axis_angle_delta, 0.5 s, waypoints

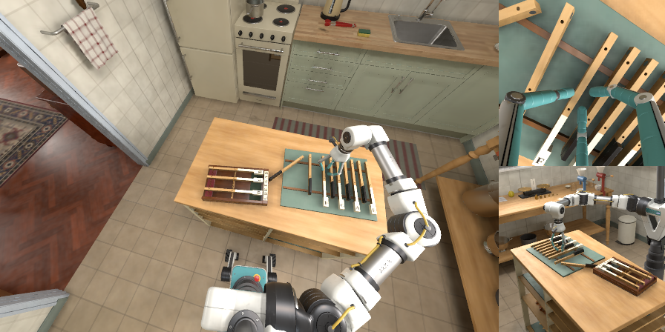R 656 -366 64, 0 0 -100, -6 -100 0, 27, tips 0 -20 199, 17 10 200, -17 10 200. Base. Camera 187 -2 907, 47 5 -88, 10 -99 -1

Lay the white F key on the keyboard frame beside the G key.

position: 0.0 0.0 -2.9; rotation: 0.51 -0.84 -0.18 0.1; gripper: 1.6; thumb: 0.0 0.5 0.0; index: -0.4 -0.3 0.0; middle: 0.5 -0.3 0.0
